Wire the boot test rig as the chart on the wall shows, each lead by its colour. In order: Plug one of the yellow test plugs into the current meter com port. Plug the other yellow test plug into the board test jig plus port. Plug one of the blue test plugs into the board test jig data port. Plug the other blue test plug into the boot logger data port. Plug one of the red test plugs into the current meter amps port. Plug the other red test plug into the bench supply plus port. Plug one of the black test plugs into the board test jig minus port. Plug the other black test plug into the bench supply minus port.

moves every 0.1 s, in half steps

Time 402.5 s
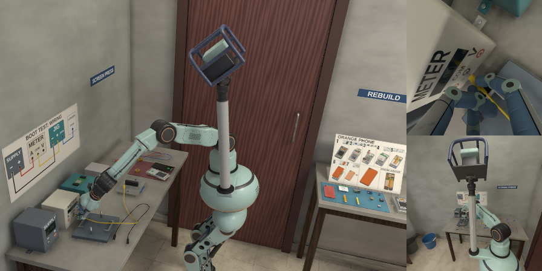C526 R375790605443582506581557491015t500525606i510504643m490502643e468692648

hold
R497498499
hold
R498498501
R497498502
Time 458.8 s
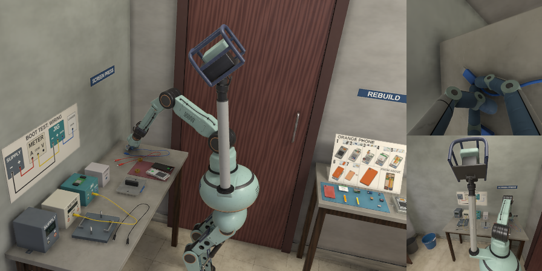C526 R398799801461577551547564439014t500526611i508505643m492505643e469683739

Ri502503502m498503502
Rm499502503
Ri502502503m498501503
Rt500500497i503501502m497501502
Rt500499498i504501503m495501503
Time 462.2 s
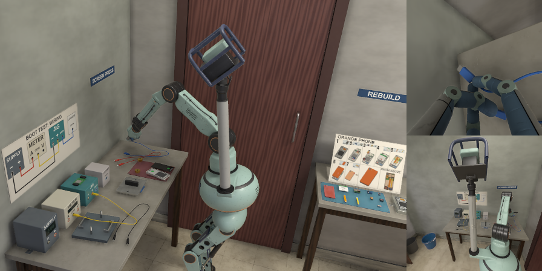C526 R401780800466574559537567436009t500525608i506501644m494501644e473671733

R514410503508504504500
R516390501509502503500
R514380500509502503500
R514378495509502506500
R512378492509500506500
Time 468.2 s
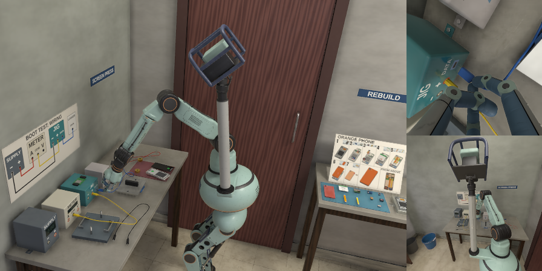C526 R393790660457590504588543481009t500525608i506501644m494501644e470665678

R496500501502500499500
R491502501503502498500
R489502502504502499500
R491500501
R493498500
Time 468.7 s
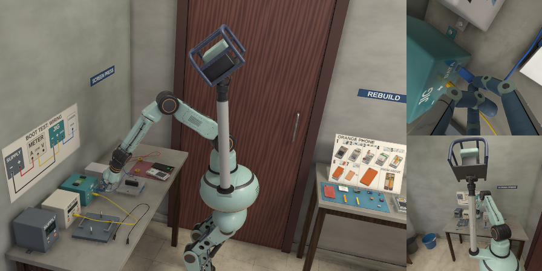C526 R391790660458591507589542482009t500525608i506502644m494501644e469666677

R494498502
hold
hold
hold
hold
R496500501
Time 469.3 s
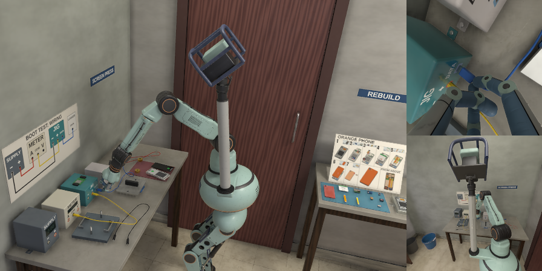C526 R391790660458591506589542482009t500525608i506503644m494502644e469666678

R492500503
R488500503
R486500505
R486500505t500500499
R483500504
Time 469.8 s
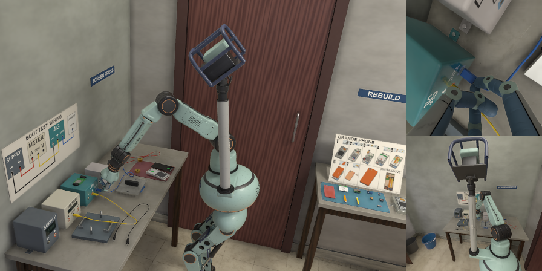C526 R389790661458591506589542482012t500525607i506506644m494505645e469667678

R483500504i493494495m508494495
R485500503t500500501
Rm507493495
R492502503t500501502i493492495
R496502501
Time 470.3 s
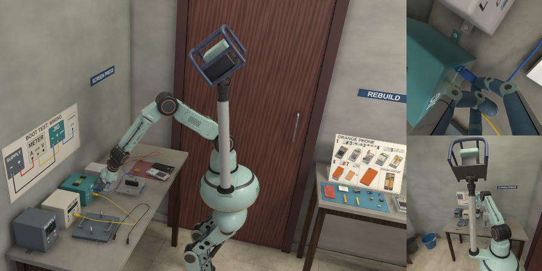C526 R388789661458591506589542482013t500525608i506507645m494507645e468668678

hold
hold
R498500501
R504500499
Rt500499499
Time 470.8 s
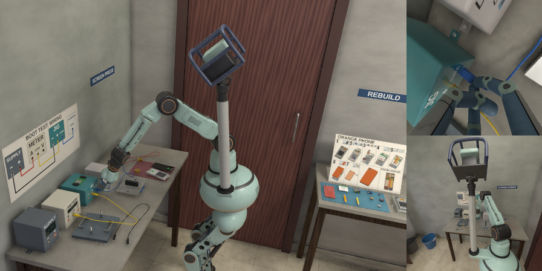C526 R389790661458591506589542482011t500526609i506503644m494503644e469667678

Ri493497496m507497496
Rm507498496
Rt500500501
Rt500500502i506504500m494504500
Ri506503500m494503500
Rt500500498i506503500m494503500
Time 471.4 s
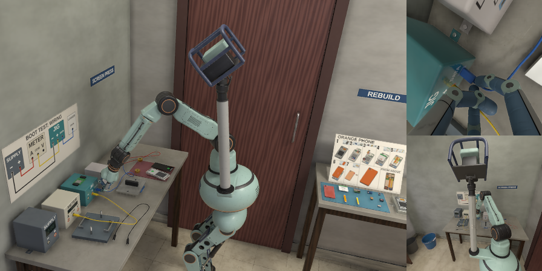C526 R389790661458590506589543482016t500525609i510505644m490505644e469667678

Rt500500497i507504500m493504500
Ri508505502m492505502
Ri506504503
Rm496503503
Rt500500501
hold
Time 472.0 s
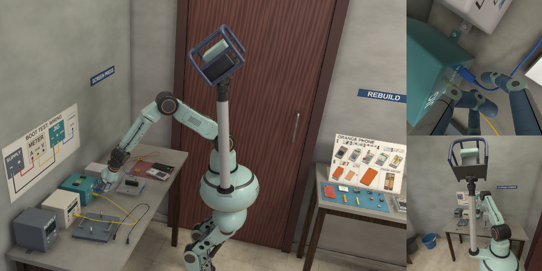C526 R389790661458590507589543481029t500525609i519510647m481511647e469667678

Rt500500502
Rt500500502
Rt500500503
Rt500500503
R502498499
R506488498500502500500
R513472501501504502500
R526446509501508502500
R537428523501514502500
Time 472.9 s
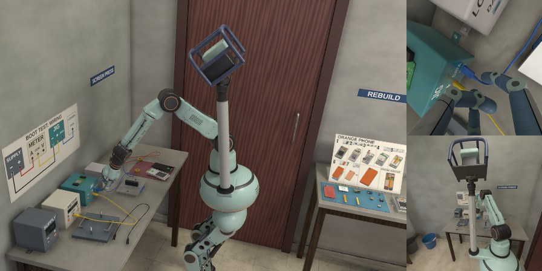C526 R392783661457590508587543479029t500525611i519510647m481511647e473662679

R532422553502524506500
R520428583503534508500
R509444605505538507500
R501462615506540505500
R499474619506540505500
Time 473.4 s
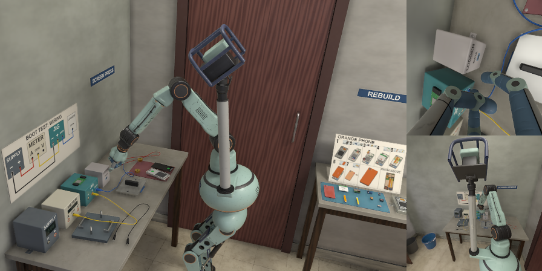C526 R397766685457587524574550455029t500525611i519510647m481511647e483650687

R500484621506540505500
R499492622506540505500
R499498622508540504500
R499506622509538506500
R499512622509540506500
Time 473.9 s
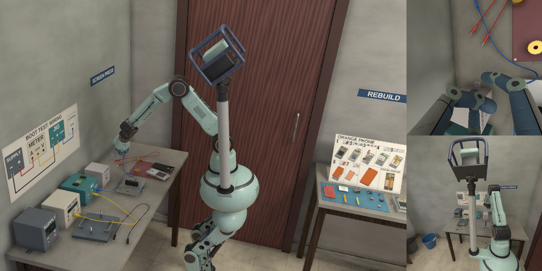C526 R397764719465583544551556434029t500525611i519510647m481511647e481651697

R499522622509540503500
R499534619509540503500
R498550610509538503500
R497562602508534502500
R494572587508526502500
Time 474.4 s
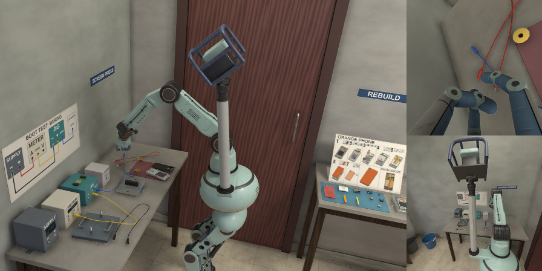C526 R397775751482578559523562425029t500525611i519510647m481511647e470664707

R493576568506520501500
R495562542503512501500
R497540521
R498520508
hold
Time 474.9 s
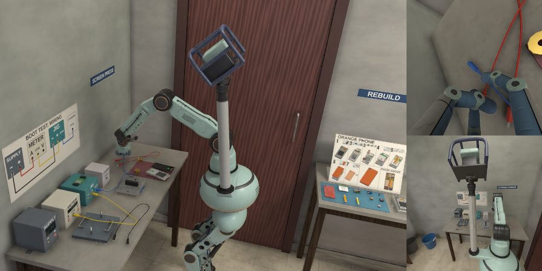C526 R396788763488577563515564425029t500525611i519510647m481511647e462676713

hold
hold
R494510519500504500500
R491518540500508500500
R491522547500510500500
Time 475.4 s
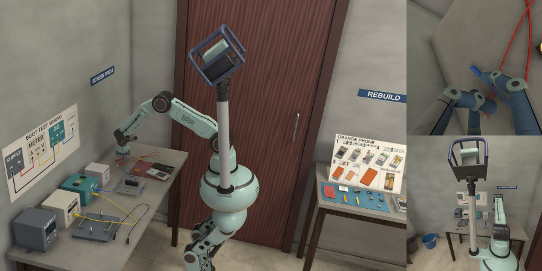C526 R395791768490577563512564424029t500525611i519510647m481511647e461680715

R493522539501508502500
R496518527501506502500
R499512516
R497514509
R493512505500500500500
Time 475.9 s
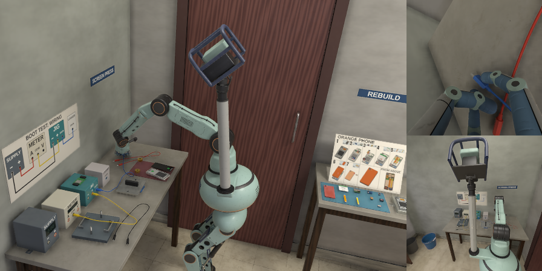C526 R394795774492576564509565424029t500525611i519510647m481511647e459686718

R493506500
R494502499
R493500500
R490498500
R489496498
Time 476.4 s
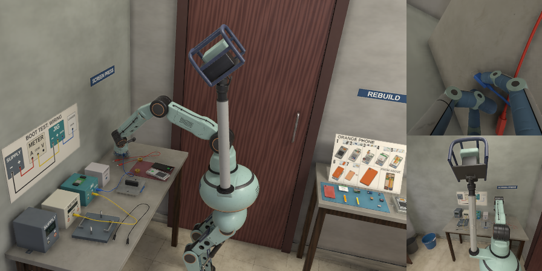C526 R392796774492576564509564424029t500525611i519510647m481511647e458688718

R491496497
R492498498
R492500498
R493498500
R498496497
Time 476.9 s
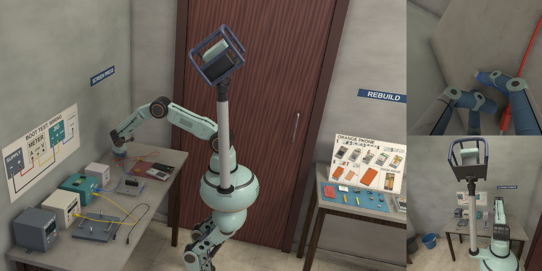C526 R389795773493576564509564424029t500525611i519510647m481511647e458689718

R506490484
R513486469
R514488461
R513496462
R506500477
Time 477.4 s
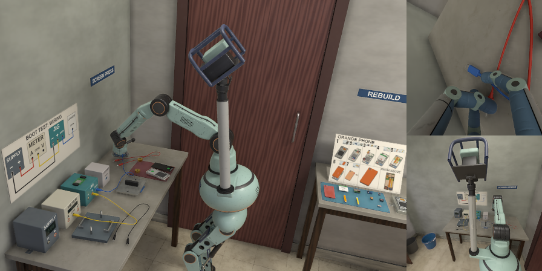C526 R392793765492576564509565424029t500525611i519510647m481511647e459684714

hold
hold
hold
R500504507500492500500
R499510516500484500500
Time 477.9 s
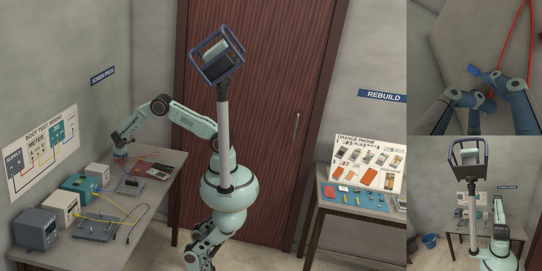C526 R392793766490576564512565425029t500525611i519510647m481511647e459684714

R499516520500480500500
R502522518500480500500
R504524509500486500500
R502522503
R500512500
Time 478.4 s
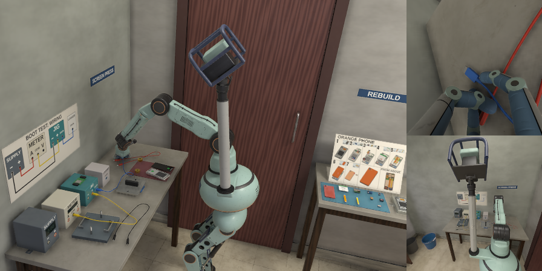C526 R392798768482576562521565427027t500525611i518507646m482507646e459684717

Ri500504501m500504501
Ri500507502m500508502
Ri500511503m500511503
Ri490503501m510503501
Ri486496493m514496493
Ri487496493m513496493
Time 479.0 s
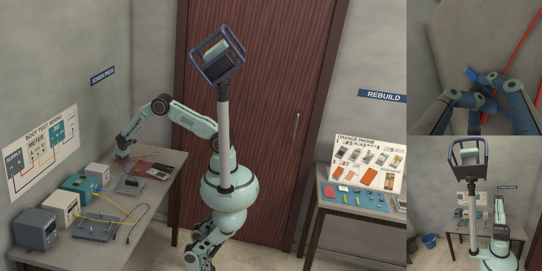C526 R392798768482576562521565427019t500525611i511507645m489507645e459685717

Ri496498497m504498497
Ri494499497m506499497
Ri492499496m508499496
Rt500500499i491498495m509498495
Rt500500497i491498495m509498495
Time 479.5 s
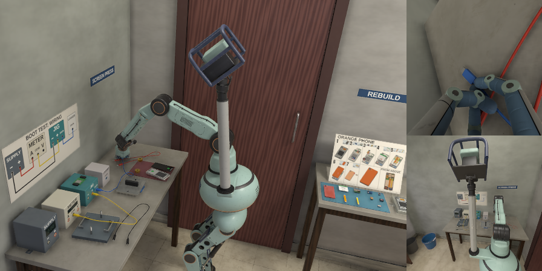C526 R392799768482576562521565427012t500525611i507505642m493505642e459685717

hold
hold
Rt500500498i490498494m510498494
Ri489497494m511497494
Ri489497493m511497493
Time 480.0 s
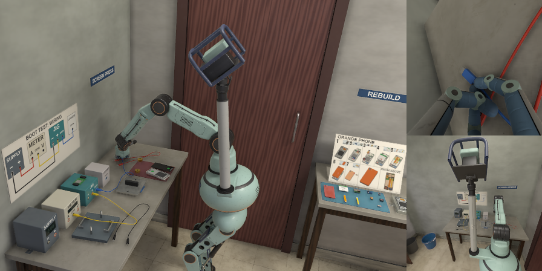C526 R392799768482576562521565427012t500525607i507504641m493504642e459685717

Rt500500501i488497493
Ri489494492m511493492
Rt500500502
Rm511495492
Rt500500498i489498493m511498493
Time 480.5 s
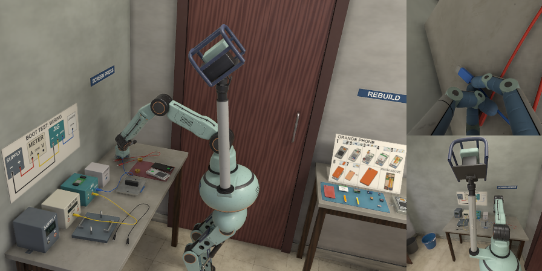C526 R392799768482576562521565427010t500525609i507500640m493500640e459685717

Ri489500494m511500494
hold
hold
hold
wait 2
R498488497
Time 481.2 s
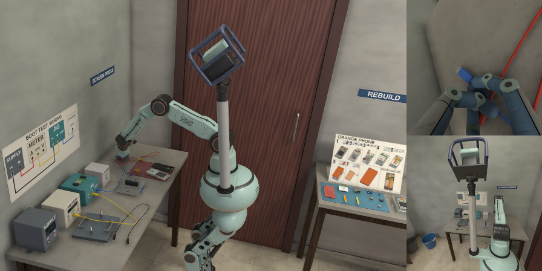C526 R392799768482576562521565427010t500525606i507500640m493500640e459685717

R496470491
R501450470
R509436446500496500500
R512428422500494500500
R514432408499494498500
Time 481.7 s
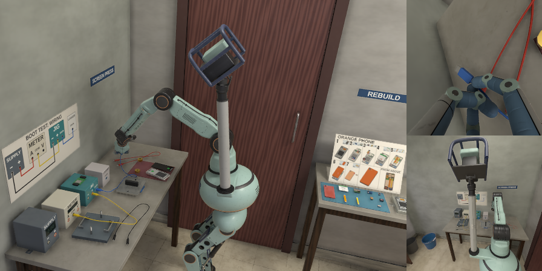C526 R393785757480576562523565427010t500525606i507500640m493500640e464673710

R514438401499492498500
R514440396499490498500
R515444395499490498500
R514448393499492498500
R514450393499492498500
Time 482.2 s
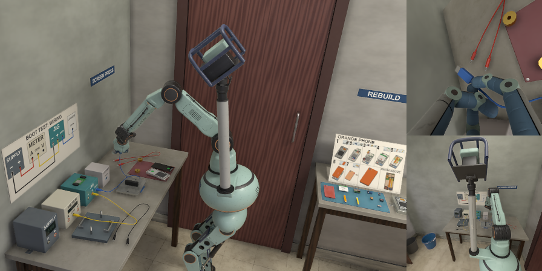C526 R397768728475577559529564429010t500525606i507500640m493500640e474658696

R514450393500490500500
R513452392500490500500
R514452389499490498500
R513454392499490498500
R513454392499490498500
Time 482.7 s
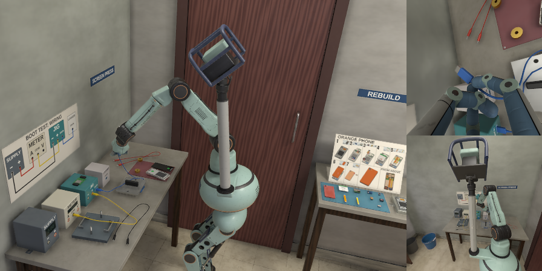C526 R401756701470577557536564432010t500525606i507500640m493500640e483650684

R513456392497490499500
R513456394497490499500
R512460404499492498500
R511468417500492500500
R506476438500494500500
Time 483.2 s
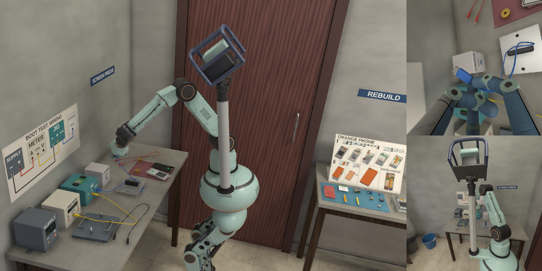C526 R405743671465577553543564436010t500525606i507500640m494500640e489647675

R505482458
R501492480500498500500
hold
hold
hold
hold
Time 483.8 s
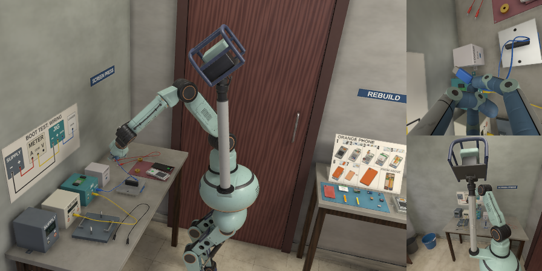C526 R405741665464577553544564436010t500525606i507500640m494500640e490647673

B500498500
B500493500
R501500502 B500487500
B499480500
B499474501
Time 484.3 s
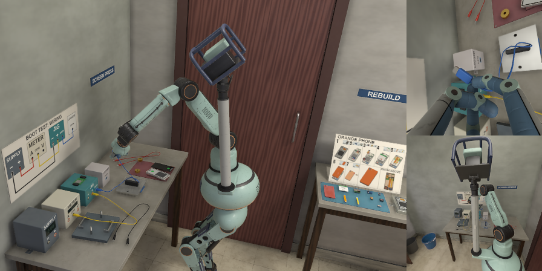C526 R407741671464577553544564437010t500525607i507500640m494500640e491647679

B499470501
B500468501
B500467500
B499468500
B499471501
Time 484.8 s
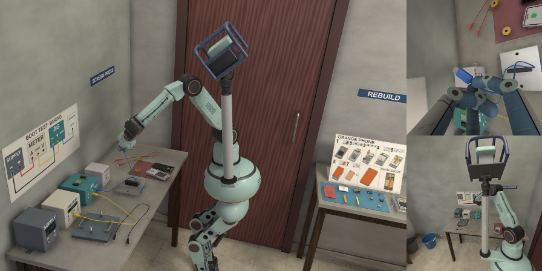C526 R411741689464577552544564436010t500525606i507500640m494500640e495647696

B499475501
B500481500
B500488500
B500495500
hold
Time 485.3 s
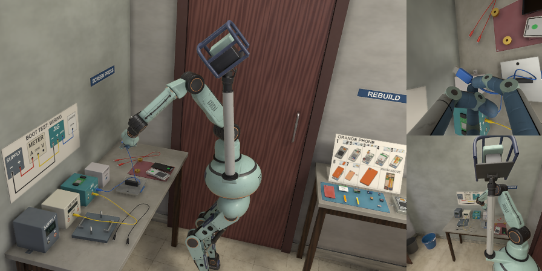C526 R413741696464577552544564437010t500525607i507500640m494500640e498647704

hold
hold
hold
R495508493500496500500
R493520486497488499500
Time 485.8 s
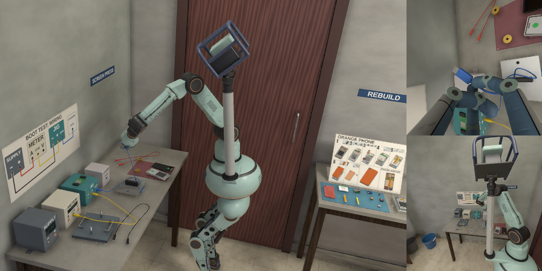C526 R413742694463577551546563438010t500525606i507500640m494500640e497648704

R489548481493474497500
R486574480492462496500
R486594483489452495500
R486608483488446493500
R487612485490446492500
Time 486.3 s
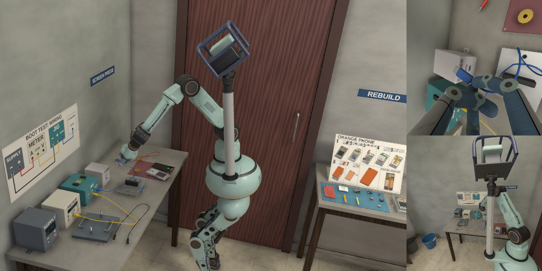C526 R409763689452582530568557454010t500525606i507500640m494500640e492651704

R487614487490448492500
R484604494493456493500
R482590498494466495500
R483562500495480496500
R487538502497490499500
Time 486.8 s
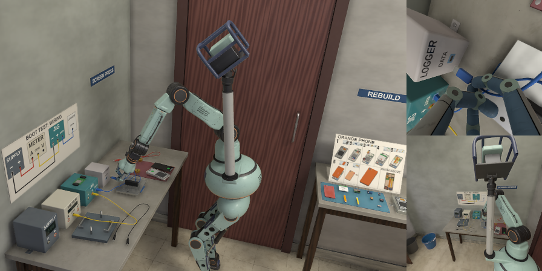C526 R404789687450587507584550478010t500525606i507500640m494500640e480663705

R491516501
hold
hold
hold
hold
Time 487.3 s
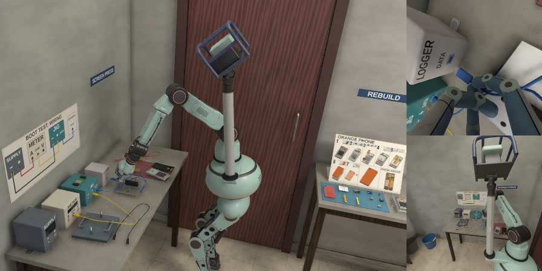C526 R403791687450586506584550479010t500525607i507500640m494500640e479665705

R495502503498500494500
R490502507498500489500
R486502507497500488500
R487500506494498487500
R487500506495498489500
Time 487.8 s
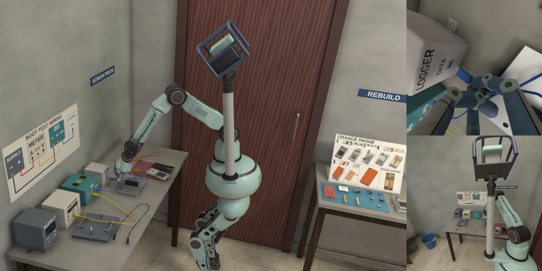C526 R401791688459591503588541478010t500525606i507500640m494500640e477666708

R488500503496498491500
hold
R500500500499500498500
hold
R500500500
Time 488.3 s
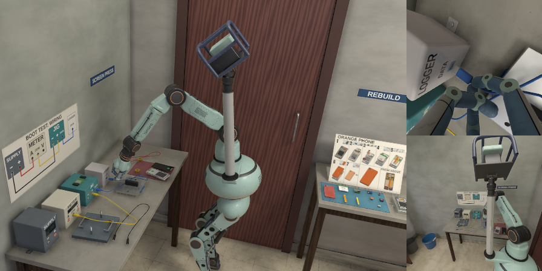C526 R400791688462592501590537477010t500525607i507500640m494500640e476667709

hold
R494500502499500498500
R489500502496500498500
R489502502496498498500
R492502503
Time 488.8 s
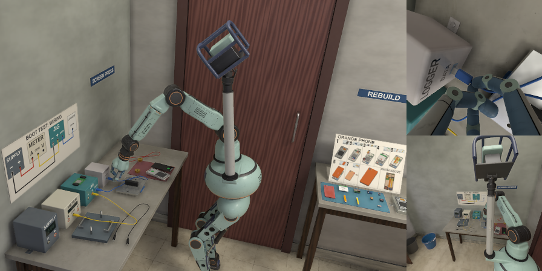C526 R398792689463593499591536478010t500525606i507501640m494501640e475668710

R492500503
R491498501t500500501
Ri489497493m511497493
Rt500500502m511496493
Rt500500502i489495493m511495493
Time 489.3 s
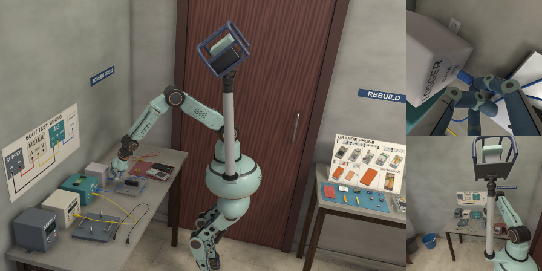C526 R398792689464593499591535478011t500525608i507504641m494503641e475669710

hold
hold
R497496499
R498494501
R500494500
R502494499
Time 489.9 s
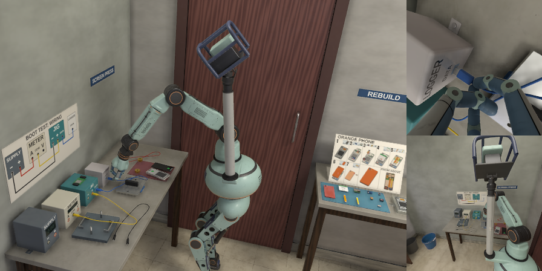C526 R398791689463593499591535478011t500525609i507503641m494503641e476668710

R506498498
R509502499
hold
hold
hold
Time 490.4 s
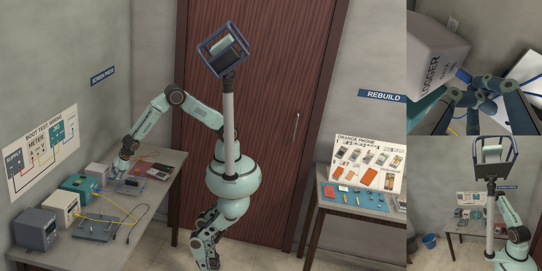C526 R399791689463593499591536478010t500525609i507501640m493500640e476667710

hold
R500504500
R500506500
R497506499
R496504501
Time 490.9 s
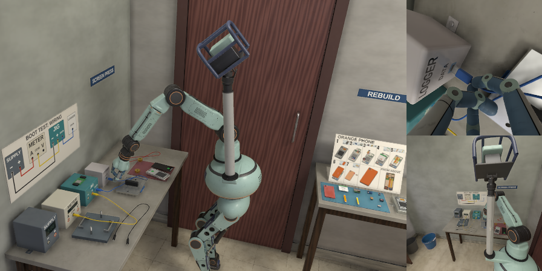C526 R399792689463593499591536478010t500525609i507501640m493500640e476668710

R494502502
R494498502
R494498502
R494498502
R494498502
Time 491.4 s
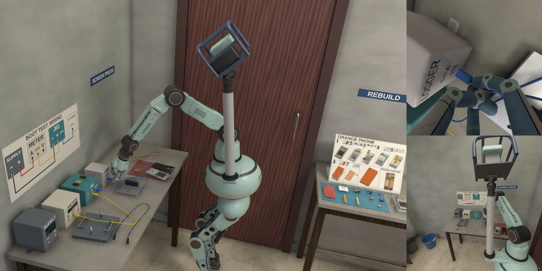C526 R398792689463593499591535478010t500525609i507501640m494501640e475668710

R494496502
R496496501
hold
hold
hold
R493498500
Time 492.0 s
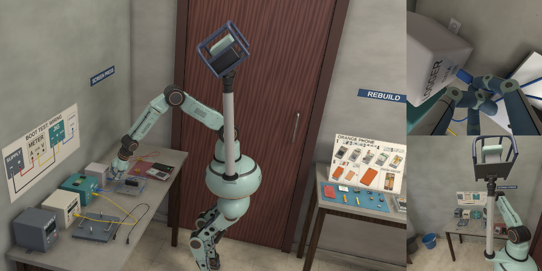C526 R398791689464593499591535478010t500525609i507502641m494502641e475668710

R488496501499502503500
R487496502
R485496503501500504500
R485498503501500504500
R483498504501500504500
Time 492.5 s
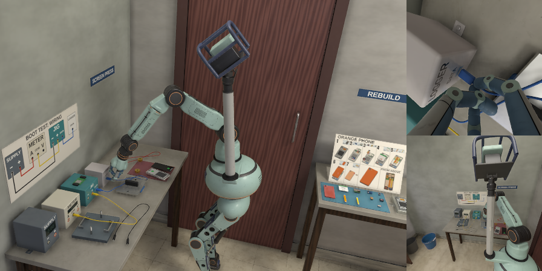C526 R396791689462592500590537477011t500525609i507504641m493504641e475669710

R483498504501500504500
R485498503499500506500
R489500502499500503500
R496500501500500500500
R499500498499500498500
